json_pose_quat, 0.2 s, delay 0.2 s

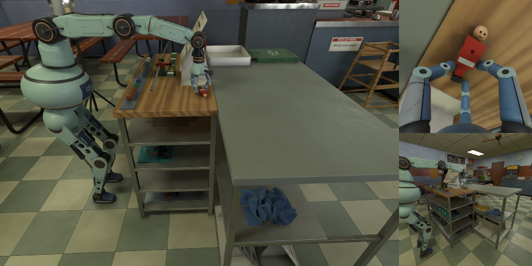R 691 -77 839, 0 1 -100, -98 -18 0, 45, tips 0 -31 147, 26 15 147, -26 15 147. Base. Camera 645 -1222 1332, 3 83 -56, 100 -4 0
{"arm": {"position": [0.691, -0.077, 0.839], "rotation": [0.002, -0.768, 0.640, 0.003], "gripper": 0.045, "thumb": [0.000, -0.031, 0.147], "index": [0.026, 0.015, 0.147], "middle": [-0.026, 0.015, 0.147]}, "base": [0.000, 0.000, 0.000]}

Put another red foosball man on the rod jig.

{"arm": {"position": [0.691, -0.078, 0.839], "gripper": 0.028, "thumb": [0.000, -0.022, 0.147], "index": [0.018, 0.010, 0.147], "middle": [-0.018, 0.010, 0.147]}}
